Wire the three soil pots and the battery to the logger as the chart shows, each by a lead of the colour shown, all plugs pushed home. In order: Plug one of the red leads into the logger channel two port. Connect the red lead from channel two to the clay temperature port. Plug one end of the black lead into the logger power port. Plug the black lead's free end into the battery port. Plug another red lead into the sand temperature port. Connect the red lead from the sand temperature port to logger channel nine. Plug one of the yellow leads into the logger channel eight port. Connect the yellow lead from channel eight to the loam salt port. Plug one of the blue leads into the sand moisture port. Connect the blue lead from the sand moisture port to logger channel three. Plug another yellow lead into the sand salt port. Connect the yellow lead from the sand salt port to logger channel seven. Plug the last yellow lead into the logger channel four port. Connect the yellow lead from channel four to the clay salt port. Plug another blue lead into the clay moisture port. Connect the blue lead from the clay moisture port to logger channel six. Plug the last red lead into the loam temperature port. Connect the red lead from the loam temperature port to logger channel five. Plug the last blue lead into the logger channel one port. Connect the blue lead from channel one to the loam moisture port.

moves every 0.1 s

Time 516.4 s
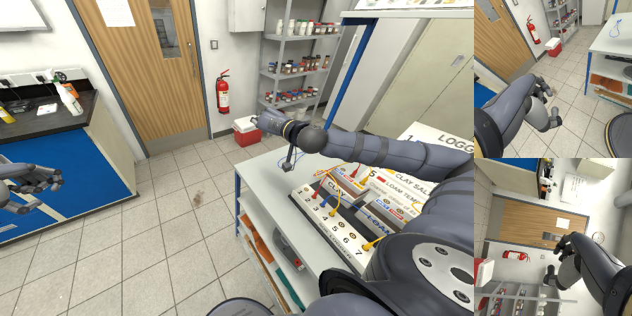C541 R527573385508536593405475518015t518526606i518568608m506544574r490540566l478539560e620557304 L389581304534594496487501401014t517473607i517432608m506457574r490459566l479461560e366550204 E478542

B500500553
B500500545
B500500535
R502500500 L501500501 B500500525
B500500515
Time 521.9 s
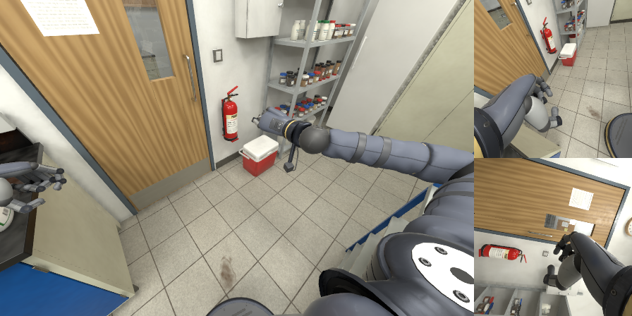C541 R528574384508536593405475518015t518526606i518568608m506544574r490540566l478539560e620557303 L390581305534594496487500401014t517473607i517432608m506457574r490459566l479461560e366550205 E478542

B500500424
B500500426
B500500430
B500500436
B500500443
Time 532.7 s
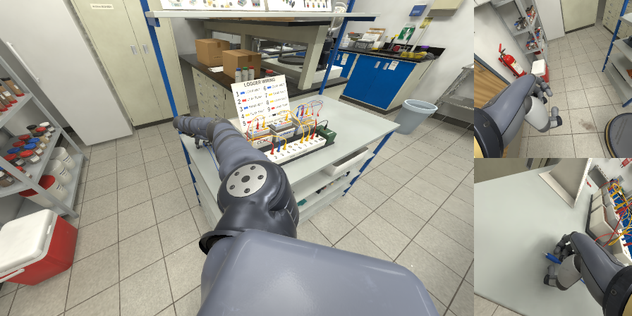C541 R452643434499600500583500555016t517526606i517568607m506544574r490540566l479539560e485572364 L376581184523594525573500431014t517473607i517432608m506457574r490459566l479461560e443550106 E424542

hold
hold
hold
hold
hold
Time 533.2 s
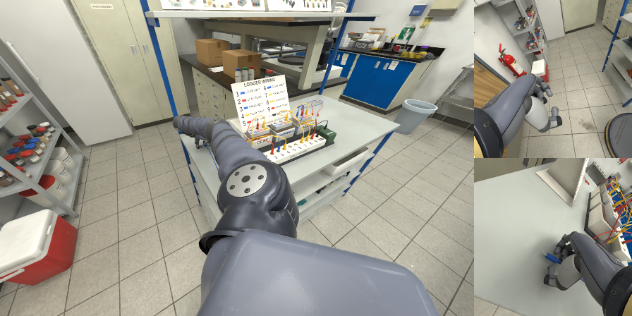C541 R452643434499600500584500554016t517526606i517568607m506544574r490540566l479539560e485572363 L376581184523594525573500431014t517473607i517432608m506457574r490459566l479461560e443550106 E424542

Ri499499500
R501500500
hold
hold
hold
Rt500501500
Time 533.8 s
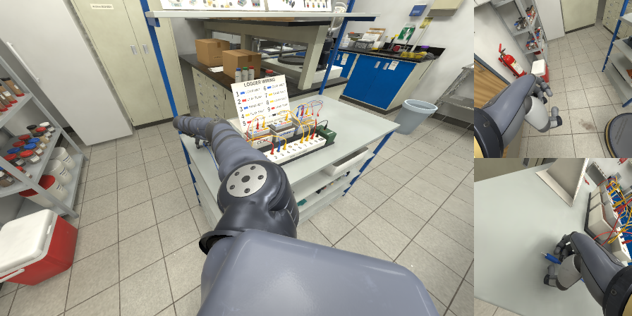C541 R453643434499600500584500554015t517526606i517568607m506544574r490540566l479539560e485572364 L376581184523594525573500431014t517473607i517432608m506457574r490459566l479461560e443550106 E424542

R501501501500500499500t501505500i501495500
R501502501
Rt500504500i500496501
Ri500496500
Ri500496500
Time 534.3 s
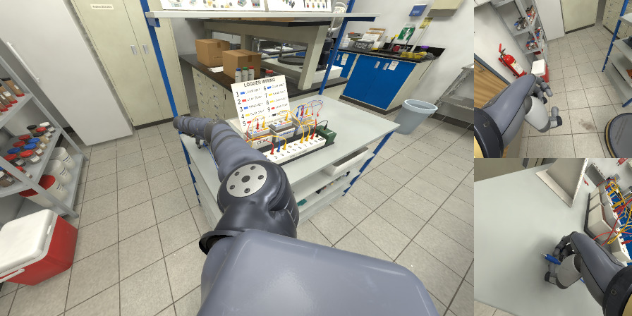C541 R453643435500600500584499554007t517531606i518562607m506544574r490540566l479539560e484573363 L376581184523594525573501431014t517473607i517432608m506457574r490459566l479461560e443550106 E424542

Rt500502500i501495500
Rt500503500i500496501
Rt500504500i500496501
Rt500504500i500496501
R500502499t500500499i500499499
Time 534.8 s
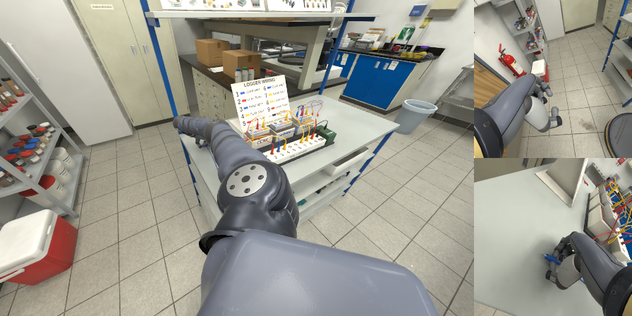C541 R453643435500600501584499554002t517534607i518557608m506544574r490540566l479539560e484573363 L376581184523594525573501431014t517473607i517432608m506457574r490459566l479461560e443550106 E424542

Rt501503497i501496497m500500498r500501498l500500498
Rt501507496i501493496m500500497r500500497
Rt501508496i501492496m500500497r500500497l501500497
Rt501508497m500500497r500500497
Rt501508497i502492497m500500497r500500497l501501497
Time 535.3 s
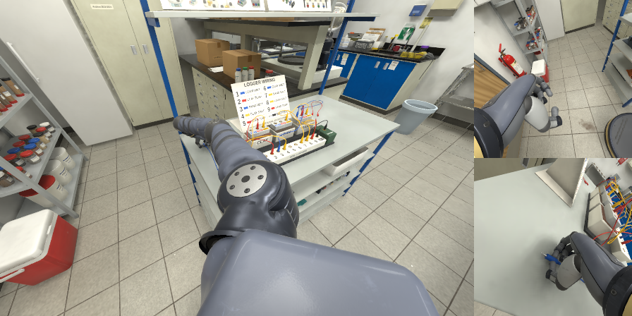C541 R453643434500600500584499554000t518535605i519556607m506544570r490540562l479539556e485573363 L376581184523594525573501431014t517473607i517432608m506457574r490459566l479461560e443550106 E424542

Rm500500497r500500497
R499500500t501511495i502490495m500500497r500500497l500500498
R500497501t502516491i502485491m500500497r500500497l500500498
R500492501t502517490i502485490m500500497l500500498
R502485500499500499500t503518490i503483489m500500497r500501498l500501498e505489503
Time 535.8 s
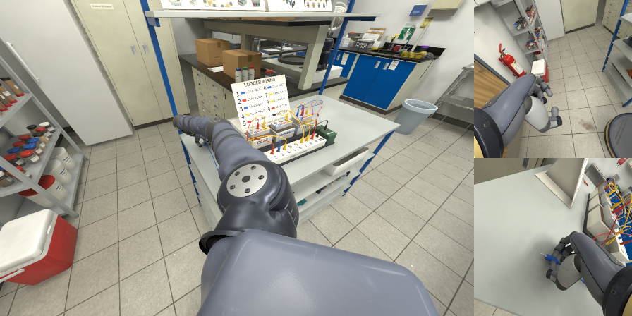C541 R453641434500600500584500554000t517535605i519556607m506544566r491540559l479540553e486572364 L376581183523594525573500431014t517473607i517432608m506457574r490459566l479461560e443550106 E424542

R505479500499498498500
R510478500498495495500m500501498r499501499l500501499
R516480501497493493500
R520480502496490491500r499501499l500501499
R523481501495488489500
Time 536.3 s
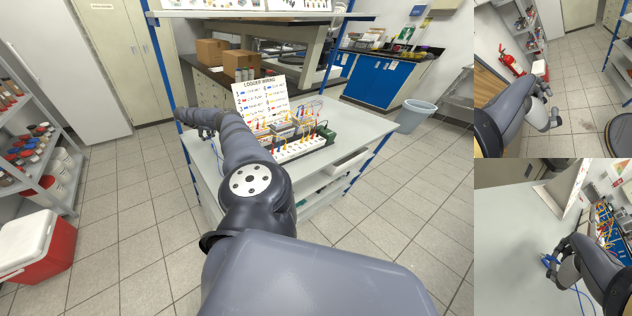C541 R462629435514599496575492565000t517536605i519556608m506545563r490542557l478542551e493565367 L376581183523594525573500431014t517473607i517432608m506457574r490459566l479461560e443550106 E424542

R524482501495488489500
R523484501495488489500r500502499
R521486501495488488500
R519487501495488488500
R518488501495488489500
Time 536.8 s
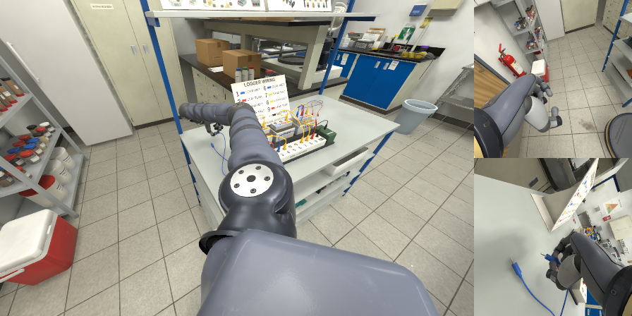C541 R474620435537593493555484582000t518536605i519556608m506545563r490543556l478542551e504561369 L376581184523594525573500431014t517473607i517432608m506457574r490459566l479461560e443550106 E424542

R518489501496489489500
R517490500496489488500
R515491500495488488500
R515492500495488489500
R515492500495488489500
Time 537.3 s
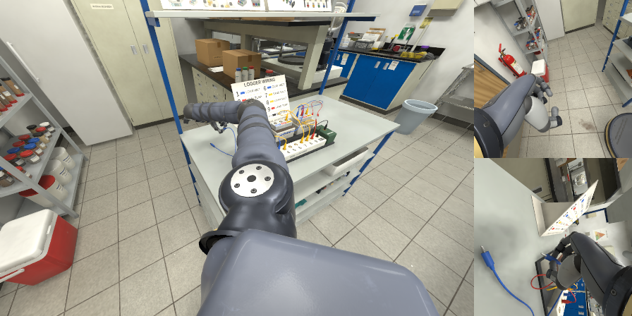C541 R484615436558582496532482593000t518536605i519556608m506545563r490543556l478542551e512559369 L376581184523594525573500431014t517473607i517432608m506457574r490459566l479461560e443550106 E424542

R514493500495488488500
R514493500495488488500
R514493500495488489500
R515493499495488489500
R518492499495488489500t502517492i504483488
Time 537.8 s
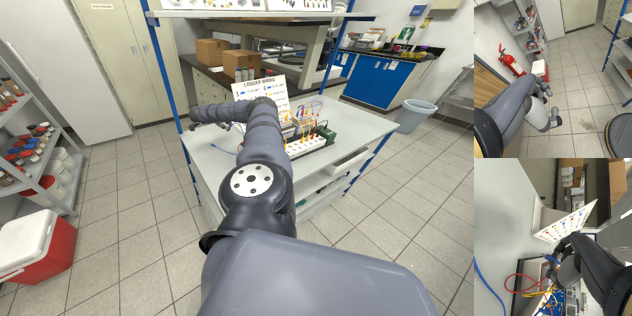C541 R493610436574567505505487599000t518536605i519556608m506545563r490543556l478542551e520556369 L376581184523594525573500431014t517473607i517432608m506457574r490459566l479461560e443550106 E424542

R520491500495488489500
R524490500496488489500
R528488500496489489500
R536485500496490490500e536492490
R541483501496491492500
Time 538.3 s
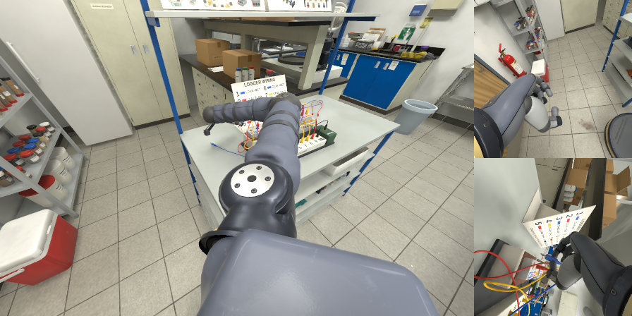C541 R510603437584551518482496598000t517536606i519556608m506545563r490543556l478542551e536552365 L376581183523594525573500431014t517473607i517432608m506457574r490459566l479461560e443550106 E424542

R538485500497494494500
R531488500498497496500
R519492501499498498500
R510495501
R505498500
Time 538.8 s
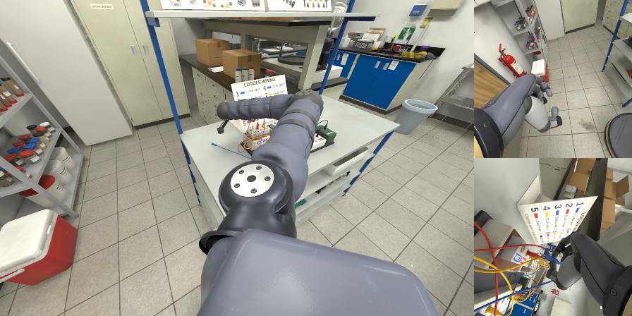C541 R522597438586547521476500597000t517536606i519556608m506545563r490543556l478542551e548548360 L376581184523594525573500431014t517473607i517432608m506457574r490459566l479461560e443550106 E424542

R502499500500500499500
R501500500
hold
hold
hold
R499503499502500496500
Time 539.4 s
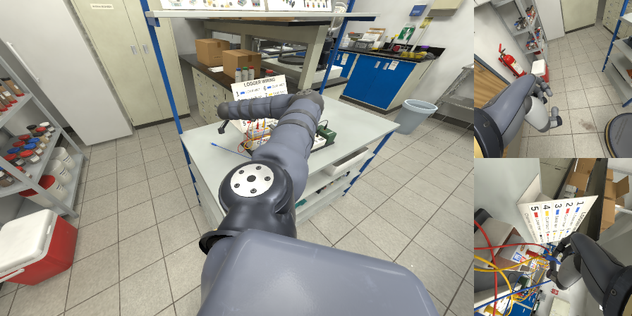C541 R522597438586546521476500597000t517536606i519556608m506545563r490543556l478542551e548548359 L376581184523594525573500431014t517473607i517432608m506457574r490459566l479461560e443550106 E424542

R497507499504500490500
R496509499506500486500
R496510499506500484500
R496511499506500484500
R496511500506501484500
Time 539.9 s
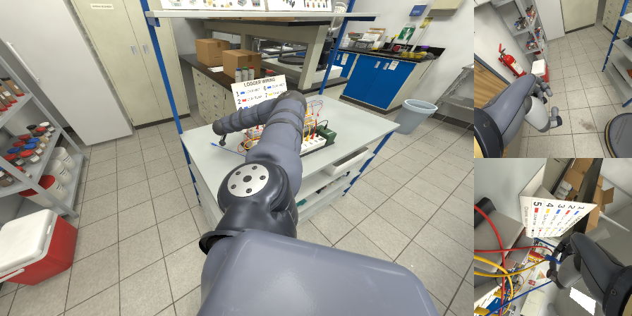C541 R521602437595518525476495597000t517536606i519556608m506545563r490543556l478542551e539550364 L376581184523594525573500431014t517473607i517432608m506457574r490459566l479461560e443550106 E424542

R497509500506501486500
R498508499504500490500
R500507499502500495500
R500507500t503518489
R500506500
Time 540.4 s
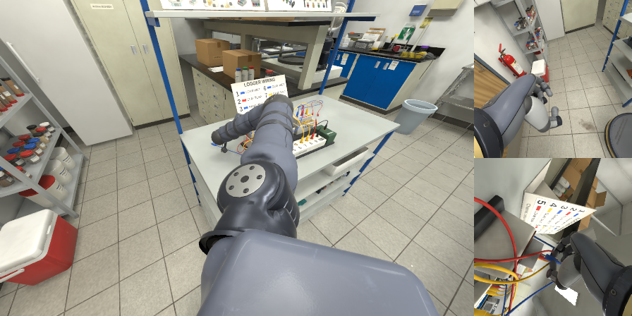C541 R520605437597504524476493597000t517536606i519556608m506545563r490543556l478542551e531554367 L376581184523594525573500431014t517473607i517432608m506457574r490459566l479461560e443550106 E424542

R500505500
R500503500
R500502500
R500503500
R500504500
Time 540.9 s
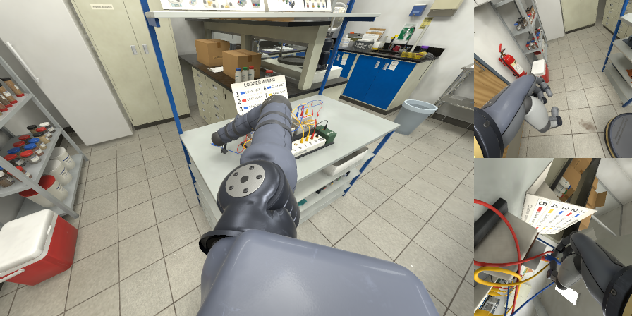C541 R520607437597504524476493597000t517536605i519556608m506545563r490543556l478542551e530554367 L376581184523594525573501431014t517473607i517432608m506457574r490459566l479461560e443550106 E424542

R500506500
R500507500
R500507500
R500507501
hold
